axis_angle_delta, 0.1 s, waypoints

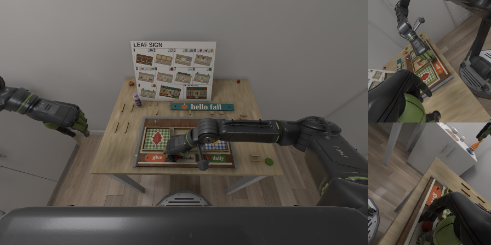R 302 31 837, 0 0 -100, 2 100 0, 27, tips 15 25 125, 24 67 126, 6 68 125, -10 40 64, -22 39 58. L 322 354 997, 0 0 -100, 1 100 0, 18, tips 15 -23 124, 15 -70 125, 6 -43 74, -10 -40 66, -21 -39 60. Base. Head 0 56. Camera 93 2 1406, 56 0 -83, 0 -100 0

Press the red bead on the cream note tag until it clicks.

right position: 0.1 0.0 1.6; rotation: 0.26 0.97 0.02 0.4; gripper: 2.8; thumb: 0.0 0.0 0.0; index: 0.0 0.0 0.0; middle: 0.0 0.0 0.0; ring: 0.0 0.0 0.1; little: 0.0 0.0 0.0
left position: 0.0 0.0 0.0; rotation: 0.78 -0.34 -0.53 0.4; gripper: 1.7; thumb: 0.0 -0.1 0.0; index: 0.0 0.1 0.0; middle: 0.0 0.0 -0.1; ring: 0.0 0.0 -0.1; little: 0.0 0.0 -0.1
base: 0.1 0.0 0.0
head: 0.9 0.3
